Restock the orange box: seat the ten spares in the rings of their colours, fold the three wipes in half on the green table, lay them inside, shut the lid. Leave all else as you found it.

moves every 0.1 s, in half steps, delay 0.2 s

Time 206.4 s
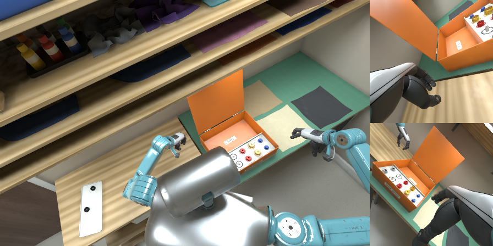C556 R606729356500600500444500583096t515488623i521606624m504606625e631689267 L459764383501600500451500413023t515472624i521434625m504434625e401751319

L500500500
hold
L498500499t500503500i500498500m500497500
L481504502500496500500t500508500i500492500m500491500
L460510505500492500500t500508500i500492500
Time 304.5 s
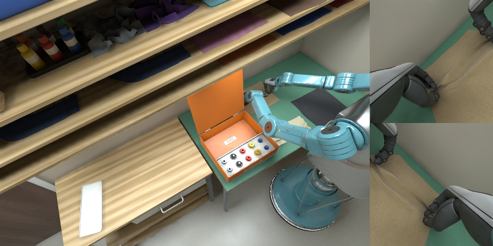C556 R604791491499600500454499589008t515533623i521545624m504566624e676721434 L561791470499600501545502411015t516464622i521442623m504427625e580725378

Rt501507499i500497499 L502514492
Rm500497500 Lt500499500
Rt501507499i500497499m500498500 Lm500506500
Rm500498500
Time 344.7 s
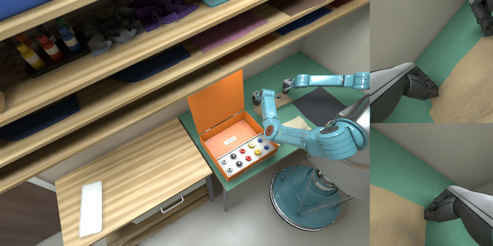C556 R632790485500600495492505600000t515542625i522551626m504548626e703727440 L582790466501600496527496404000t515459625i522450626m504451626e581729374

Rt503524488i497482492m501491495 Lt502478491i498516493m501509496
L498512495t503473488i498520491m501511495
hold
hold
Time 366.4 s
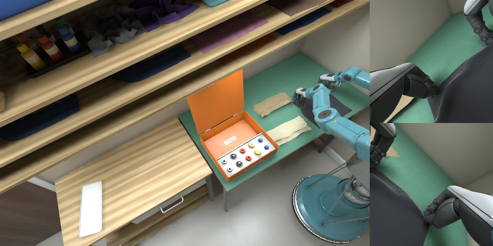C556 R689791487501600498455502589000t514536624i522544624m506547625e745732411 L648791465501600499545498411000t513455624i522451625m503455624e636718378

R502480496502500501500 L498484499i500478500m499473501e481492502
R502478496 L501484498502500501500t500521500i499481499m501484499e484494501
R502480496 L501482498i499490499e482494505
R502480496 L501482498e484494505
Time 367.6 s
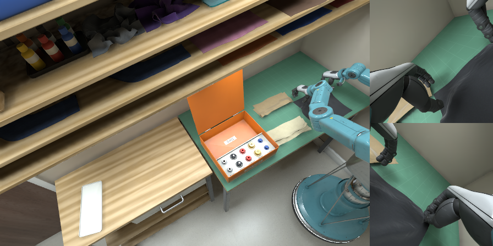C556 R690782485500600500455500589000t514536624i522545624m506547625e749733409 L648783464500600499545499411047t515484625i521422625m504422625e628714379

hold
R500494500
R501486498
R504478497
R507474495
R507472495
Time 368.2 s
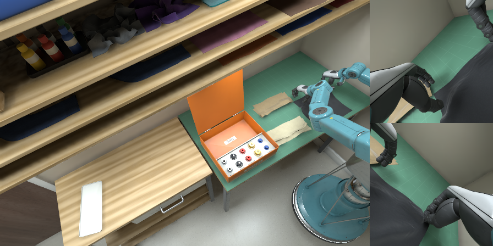C556 R690780485500600500455500589000t514536624i522545624m506547625e750733409 L648783464500600499545499411047t515484625i521422625m504422625e628714379

R508472493
R506472492
R507472490
R509476491
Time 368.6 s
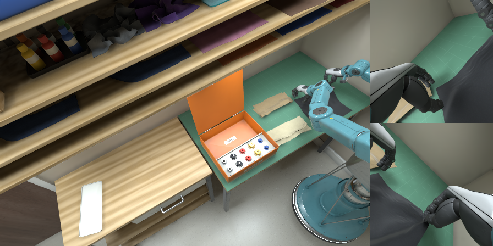C556 R692775484500600500455500589000t514536624i522545624m506547625e752733409 L648783464500600499545499411047t515484625i521422625m504422625e628714379

R509480491
R505486494
R504490495
hold
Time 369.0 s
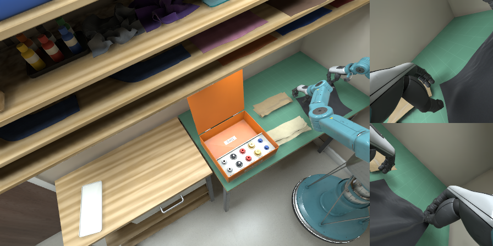C556 R693769482500600500455500589000t514536624i522545624m506547625e754733409 L648783464500600499545499411047t515484625i521422625m504422625e628714379

hold
hold
hold
Le496488507
Le493474514
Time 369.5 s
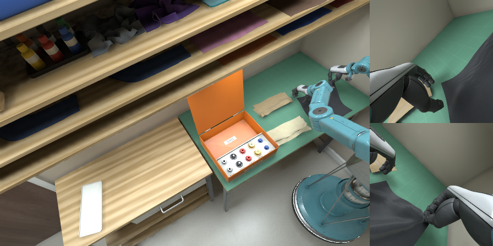C556 R694769481500600500455500589000t514536624i522545624m506547625e755733409 L648783464500600499545499411047t515484625i521422625m504422625e628714379

Le491468518
Le494468517
Le497466519
Le502466519
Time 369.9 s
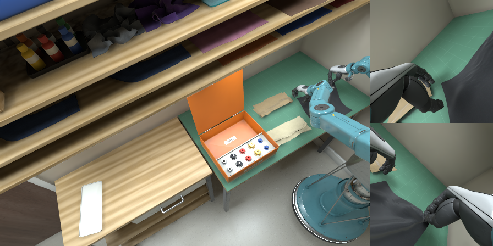C556 R694769481500600500455500589000t514536624i522545624m506547625e755733409 L648784464500600499545499411047t515484625i521422625m504422625e626708383

Le505468518
Le508468515
L504500502500502500500t500494500i500505500m500505500e509474513
L504500506500508500500
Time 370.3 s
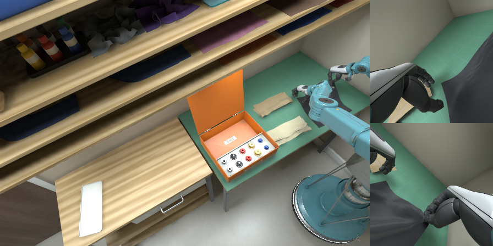C556 R694769481500600500455500589000t514536624i522545624m506547625e755733409 L648784464500600499546499411047t515484625i521422625m504422625e627701386

L508500511500516500500t500494500i500505500m500505500
L513498515500524500500t500498500i500501500m500501500
L515500514500530500500t500491498i500506499m500503499
L514500516501532498500t500498500i500501500m500501500
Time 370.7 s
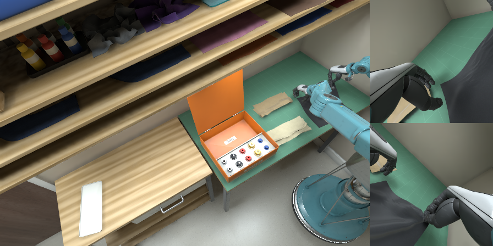C556 R694769481500600500455500589000t514536624i522545624m506547625e755734409 L648783466500600499540500408037t515479625i521427625m504427625e628699387

L514500516501530498500t500492498i500505499m500504499
L514500516500530500500t500503500i500499500m500501500
L515504514500530500500
L513510515502530501500t500504501i500498501
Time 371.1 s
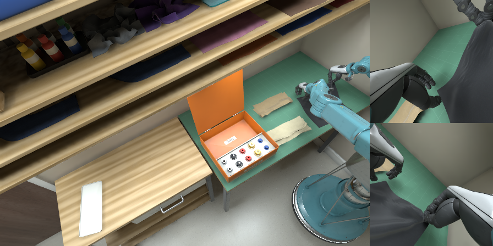C556 R694769481500600500455500589000t514536624i522545624m506547625e755734409 L651783469500600500520500402029t515474624i521431625m504429625e629700387

L513514515503524499500t500502501
L510520512503518499500
L506522505500512500500
L503518499500508500500e563520491
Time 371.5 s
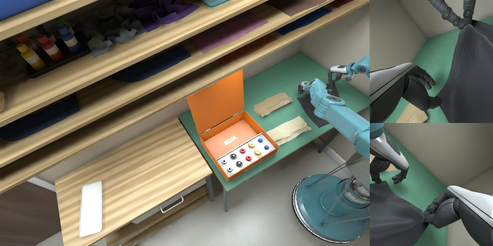C556 R694769481500600500455500589000t514536624i522545624m506547625e755734409 L655785472501600500498500400032t515477624i521429625m504430625e637705386

L501512498502504501500e541510493
L501506498e519504498
hold
hold
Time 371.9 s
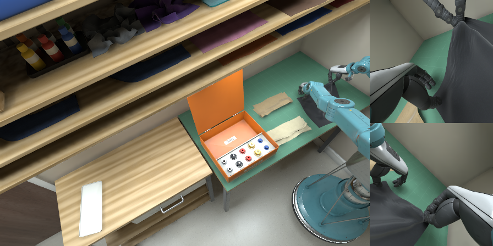C556 R694769481500600500455500589000t514536624i522545624m506547625e755733409 L655789472501600501493501400032t515477625i521430626m504430625e646708384

hold
hold
L498500499
L499502497
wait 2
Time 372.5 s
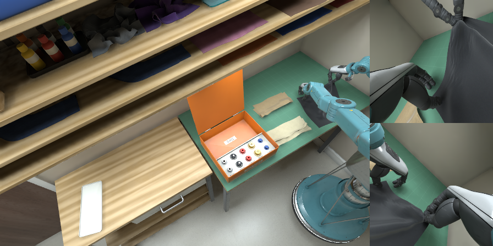C556 R694769481500600500455500589000t514536624i522545624m506547625e755733409 L655789472500600501493501400032t515477625i521430626m504430625e646708384

hold
hold
R500498500 Le490500502
R502496501
R505494503
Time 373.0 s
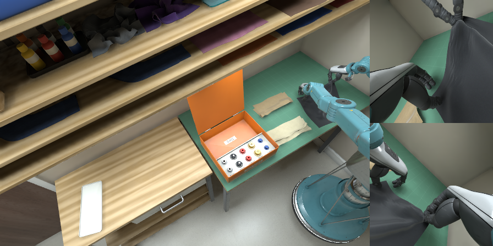C556 R694769481500600500455500589000t514536624i522545624m506547625e755733409 L655789472500600501493501400032t515477625i521430626m504430625e646708384

R507494504
R508496502
R506496501
R504496502
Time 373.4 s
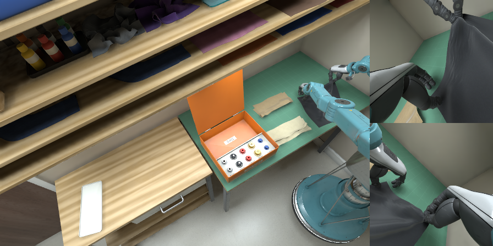C556 R695768482500600500455500589000t514536624i522545624m506547625e755733409 L655789472500600501493501400032t515477625i521430626m504430625e645708384

hold
R502498501
hold
hold
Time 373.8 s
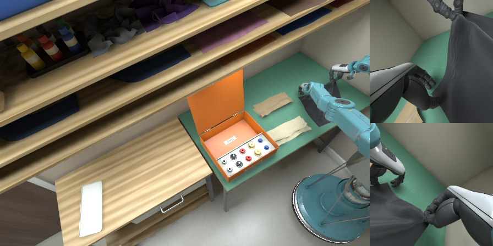C556 R695767482500600500455500589000t514536624i522545624m506547625e756733409 L655789472500600501493501400032t515477625i521430626m504430625e645708384

hold
R498500499500498500500
L499498502 B501500499
R496500500 L497500501 B501501498
R493500501 L494500499e477496506 B501501496
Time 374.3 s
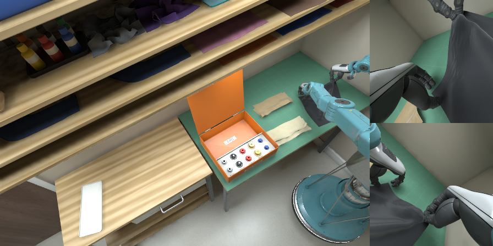C556 R696767482500600500454500589000t514536624i522545624m506547625e756733409 L655789472500600501493501400032t515477625i521430626m504430625e645708384

R489500499500498500500 L491500496500498500500e456492507 B500501495
R487500498500496500500 L487500494e454490507 B501501494
R486500497 L488500492500496500500e460490505 B501501492
R486502497500496500500 L486500493e465488503 B501501491
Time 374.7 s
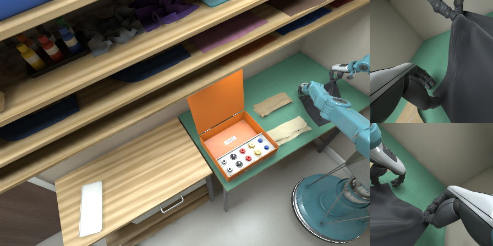C556 R695767482500600500454500589000t514536624i522545624m506547625e756733409 L655789473500600501493501400032t515477625i521430626m504430625e641707386

R484500497500496500500 L482500491498496499500e470488503 B501501491
R482500496502496501500 L483500489498496499500e470490503 B502502490
R479500497500496500500 L482500491500494500500 B502502489
R479500498500494500500 L480500490 B502502488
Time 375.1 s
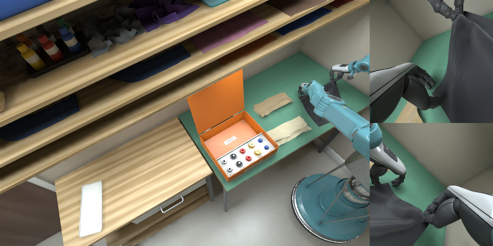C556 R696767482500600500454500589000t514536624i522545624m506547625e755732409 L655789472500600501493501400032t515477625i521430626m504430625e634705388

R479498498 L480500490500496500500 B502501488
R480500495500496500500 L481500489500494500500 B502501488
R479500497500494500500 L481500489 B502502489
R479500497500494500500 L482500491500496500500 B502502489
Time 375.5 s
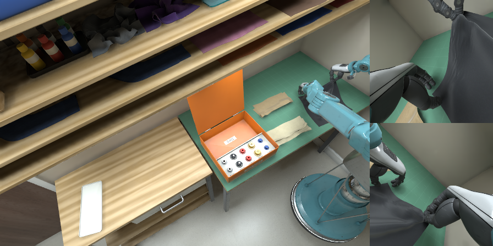C556 R696767482500600500455500589000t514536624i522545624m506547625e755732408 L656789473500600501493501400032t515477625i521430626m504430625e628702393

R479500497500496500500 L480500490500496500500 B501502489
R483500498500496500500 L485500490500496500500 B501502490
R486500497 L484498492500496500500 B501501491
R484500497500496500500 L487500494500496500500 B502501492
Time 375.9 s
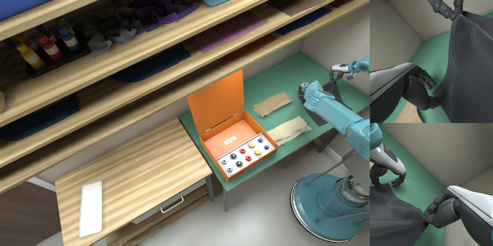C556 R696767482500600500454500589000t514536624i522545624m506547625e754732407 L655789473500600501492501400032t515477625i521430626m504430625e624701395

R486500497 L489500495 B501501493
R489500499500498500500 L491500496500498500500 B501501494
R492500498 L492500494 B501501495
R496500500500498500500 L495500497500498500500
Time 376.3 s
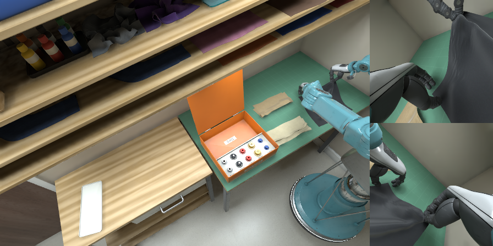C556 R696767482500600500454500589000t514536624i522545624m506547625e753731407 L656789473500600501492501400032t515477625i521430626m504430625e622700397

R497500501 B500500499
L500502500
L501504498
L501506498
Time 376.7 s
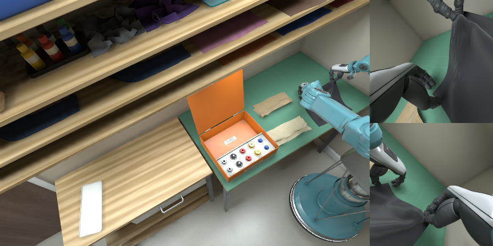C556 R696767482500600500454500589000t514536624i522545624m506547625e753731407 L655789473500600501493501400032t515477625i521430626m504430625e621700397

L500506500
L500504500
L500504500
L500504500
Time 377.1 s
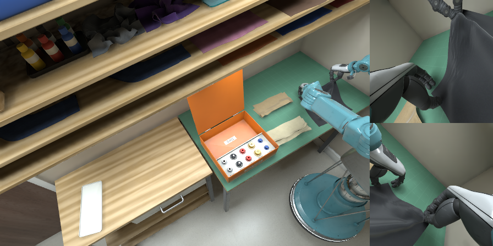C556 R696767482500600500454500589000t514536624i522545624m506547625e753731407 L656790473500600501493501400032t515477625i521430626m504430625e622701397

L500506500
hold
L500506500
L500500500
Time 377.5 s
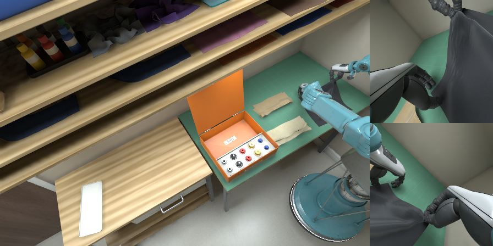C556 R696767482500600500454500589000t514536624i522545624m506547625e753731407 L656790473500600501493501400032t515477625i521430626m504430625e622701397

hold
L499500502500500500500
L502496501e497506496
L504492502e495504497
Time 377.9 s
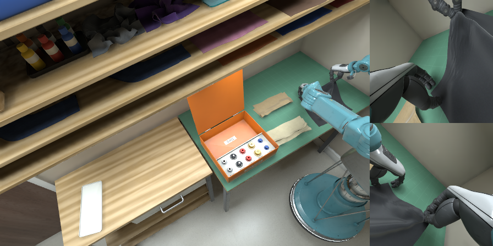C556 R696767482500600500454500589000t514536624i522545624m506547625e753731407 L656790473500600501493501400032t515477625i521430626m504430625e622701397

L506492501e498500499
L510494503498502499500e505498503
L512496503e510500503
L509498504499500502500
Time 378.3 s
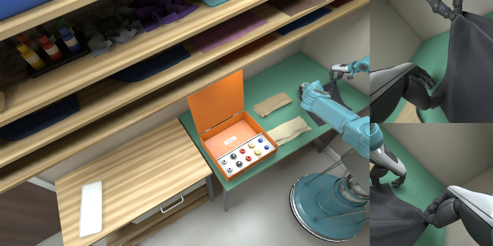C556 R696767482500600500454500589000t514536624i522545624m506547625e753731407 L657789473500600500492500400032t515477625i521430626m504430625e622702396

L508500502
L506500501
hold
hold
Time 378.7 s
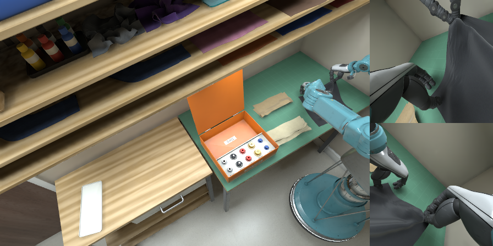C556 R696767482500600500454500589000t514536624i522545624m506547625e753731407 L658789473500600500492500400032t515477625i521430626m504430625e624702397

hold
Le497508496
L502500501e495522488
Le492532485
Le494534481
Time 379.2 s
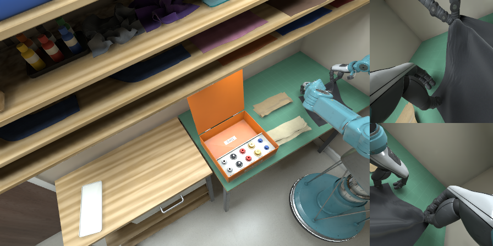C556 R696767482500600500454500589000t514536624i522545624m506547625e753731407 L659789474500600500492500400032t515477625i521430626m504430625e624704396

Le496534480
Le501532480
Le503532481
Le505532480
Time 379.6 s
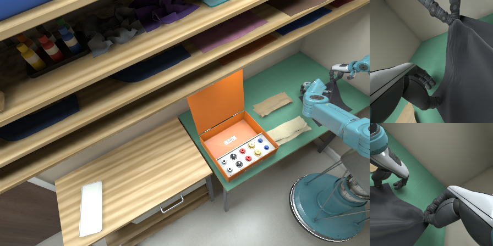C556 R696767482500600500454500589000t514536624i522545624m506547625e753731407 L659789474500600500492500400032t515477625i521430626m504430625e623709393

Le510532480
Le514530480
Le517530479
Le519528480
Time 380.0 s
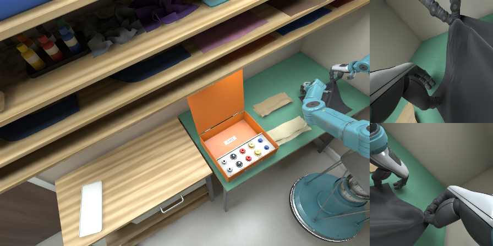C556 R696767482500600500454500589000t514536624i522545624m506547625e753731407 L659789474500600500492500400032t515477625i521430626m504430625e624716389

Le522526482
Le527524482
Le528522483
Le525516486
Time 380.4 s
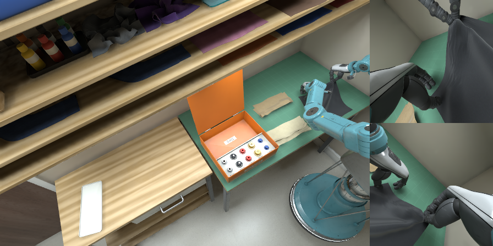C556 R696767482500600500454500589000t514536624i522545624m506547625e753731407 L659789474500600500492500400032t515477625i521430626m504430625e629723384

hold
L498500499
hold
hold
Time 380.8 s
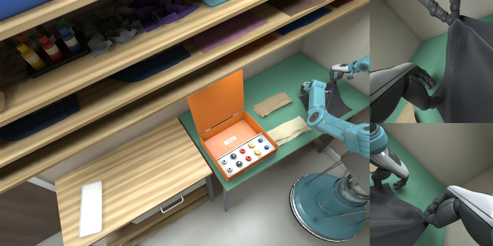C556 R696767482500600500454500589000t514536624i522545624m506547625e753731407 L659789474500600500492500400032t515477625i521430626m504430625e633725383

hold
L499502502
L499508502
L502510501
L503510499
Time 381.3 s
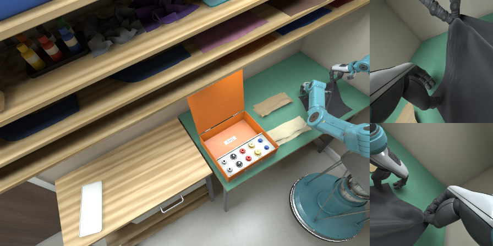C556 R696767482500600500454500589000t514536624i522545624m506547625e753731407 L658789474499600500492500400032t515477625i521430626m504430625e633725383

L500508500
L500508500
L500510500
hold
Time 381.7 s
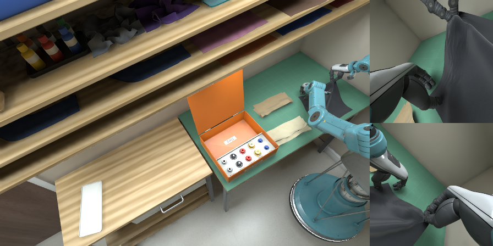C556 R696767482500600500454500589000t514536624i522545624m506547625e753731407 L659790474500600500492500400032t515477625i521430625m504430625e634725383

hold
Lt501498500
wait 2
Li501499500
hold
Lt501497499i501498500
hold
Li500499500
hold
R499498502 Lt501498500
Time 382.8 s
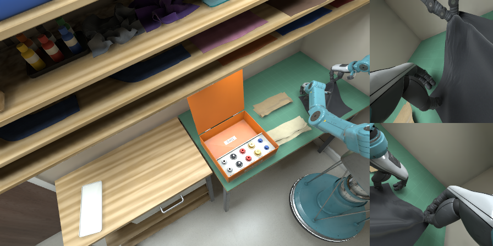C556 R696767482500600500454500589000t514536624i522545624m506547625e753731407 L659791474500600500492500400033t515478624i522430625m504430625e634724384

R501496503e508494506 Lt501495500i499502500m500501500
R501494503e510492507 Lt501491499i499505500m500502500
R501492503 Li499505499
R499492502 Lm500502500
R499490502 Lt500505501i500498500m500498500
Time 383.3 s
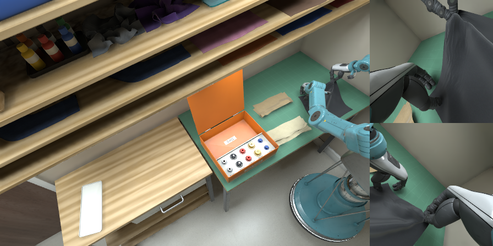C556 R696766482500600500454500589000t514536624i522545624m506547625e754730407 L659791474500600500492500400031t514477624i521430625m504431625e634724384

R501490503 Lt500507501i501497501
R501492503 L497510496t500508501i501495501m500497500
R501492503 Lt499509501
R502492501 Lt499509501i501495501
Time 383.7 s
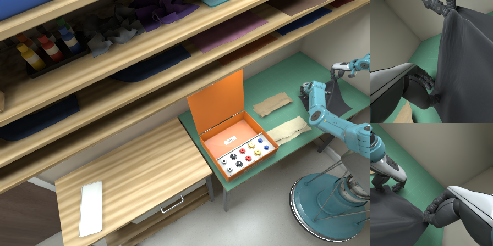C556 R696764483500600500454500589000t514536624i522545624m506547625e754729408 L659791474500600500492500400025t516472623i521432625m504430625e634724384

Lt499510501i500495501
R499496502 Lt499509501i500494501
R499498502 Lt499509502m500501500
hold
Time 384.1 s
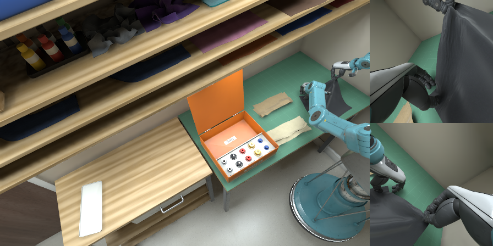C556 R696763483500600500454500589000t514536624i522545624m506547625e754729409 L659791474500600501492501400030t516475623i521431625m504429625e634724384

Lt499508502i500495501
hold
Li500499500
L496512494500506500500
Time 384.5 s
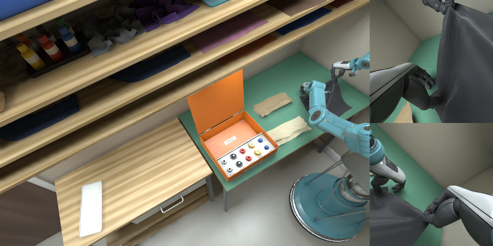C556 R696762483500600500454500589000t514536624i522545624m506547625e754729409 L659790474500600500492500400033t515477625i521427626m504430625e634724384

L499512493500518500500i500501500
L502512492497526501500i500503500
L502510492497528501500
L501510494500528500500
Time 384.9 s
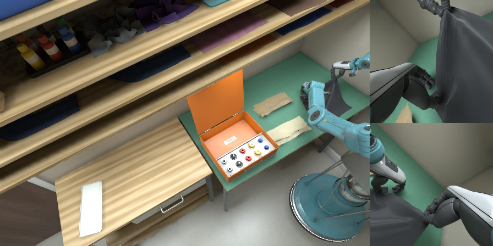C556 R696762483500600500454500589000t514536624i522545624m506547625e754729409 L660790474500600500481500402032t515476625i521427626m504430625e633723384

L502510492500528500500t499508500i500502499
L499510493500524500500
L498510495
hold
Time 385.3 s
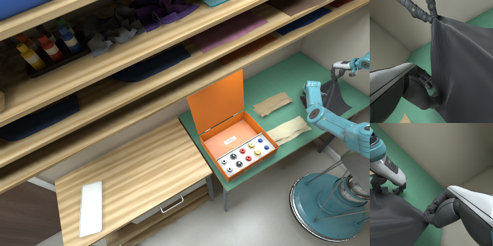C556 R696762483500600500454500589000t514536624i522545624m506547625e754729409 L661790474500600501463501407031t515477624i521430625m504430625e632722386

hold
Lt499502501i500501501m500502501
L495510493t500497500i500503500m500504500
L494510490t500496500i500504500m500505500
L492510489t500496500i500505500m500505500
L494510490t500497500i500504500m500505500
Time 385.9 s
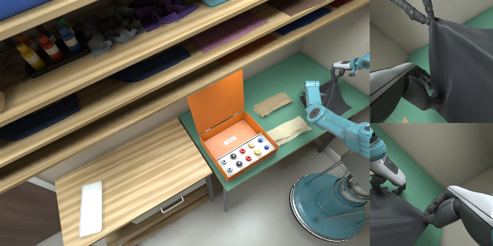C556 R696762483500600500454500589000t514536624i522545624m506547625e754729409 L661791473500600500462501408027t515475624i521432625m504433625e631722385

L494508490t500498500i500505500m500505500
L495510488t500497501i500506500m500505500
L495510488i500506500m500505500
L495510488497500501500t499497500i500508499m500505500
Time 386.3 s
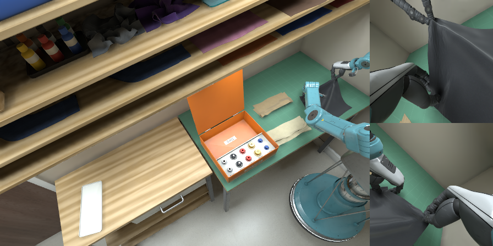C556 R696762483500600500454500589000t514536624i522545624m506547625e754729409 L660790472500600501462501408018t516470624i521435626m504439625e630724384

L493512488t500496500i500509499m500505500
L493512488t500496500i500508499m500505500
L493510488i500509499m500505500
L493512488t500496500i499510499m500505500
